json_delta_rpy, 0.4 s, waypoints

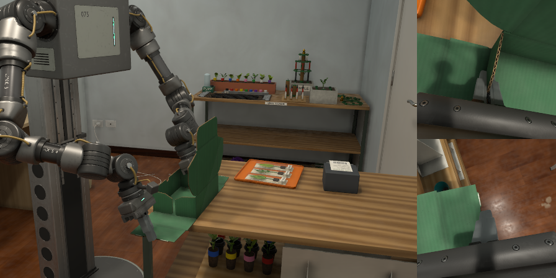R 525 -283 778, 43 5 -90, 13 -99 1, 0. L 487 102 778, 45 6 -89, 14 -99 0, 3. Base. Camera 1111 -1115 1350, -43 86 -28, 89 45 2

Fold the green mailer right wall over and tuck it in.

{"right": {"position": {"x": -1.1, "y": 13.0, "z": 26.7}, "rotation": {"roll": 2.0, "pitch": 0.1, "yaw": 0.5}}, "left": {"position": {"x": -1.2, "y": 0.1, "z": -8.7}, "rotation": {"roll": 0.1, "pitch": -0.3, "yaw": 0.1}, "grip": 0.00}}
